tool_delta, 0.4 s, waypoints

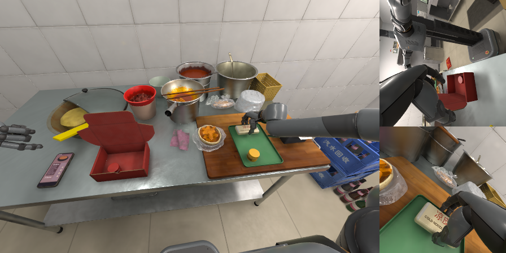R 316 565 536, 0 100 1, -13 -1 99, 53, tips 17 13 124, 27 83 125, 6 82 125, -13 41 58. L -540 381 314, 40 76 51, -79 1 61, 47, tips 16 -3 123, 27 -89 125, 6 -44 75, -13 -40 66. Base. Head -8 46. Camera 626, 0 72 69, 100 0 0

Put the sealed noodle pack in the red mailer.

R529491431501500488486t501514499i499493500m500492499r500501498 L500500500500500500501t500501500i500500500m500500500r500500500 B500500500
